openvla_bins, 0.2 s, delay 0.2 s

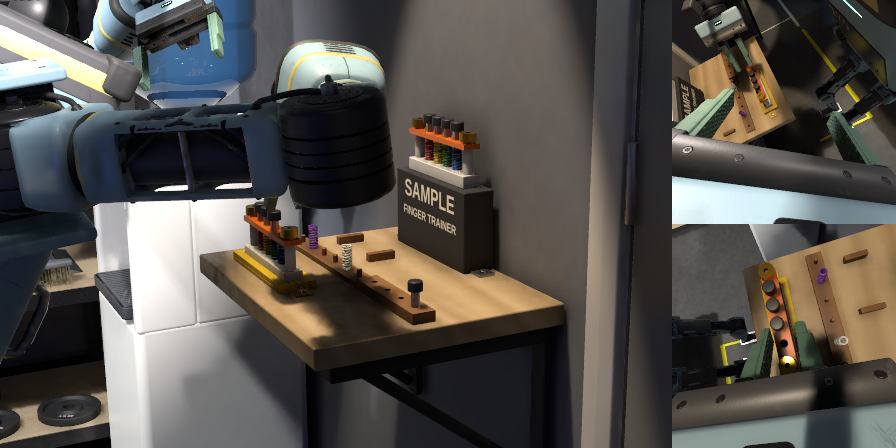R -66 -32 1440, -20 63 75, 93 -11 35, 27. L -224 -229 1609, 15 79 -60, -90 35 24, 110. Camera 443, -2 -97 -25

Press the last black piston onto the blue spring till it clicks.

152 135 105 129 149 133 63 128 128 128 128 128 128 255
